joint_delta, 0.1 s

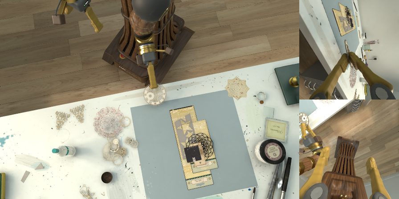R joints 119 5 80 84 118 86 -105, 429 42 274, 0 0 -100, 0 -100 0, 100. L joints 109 1 15 125 -130 -92 93, 436 306 61, 67 66 -34, 24 24 94, 0. Torso joints 336. Camera 659 434 908, -19 -13 -97, -55 84 0

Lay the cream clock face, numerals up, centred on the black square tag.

R500500500499500500500500 L503499497501499504500499
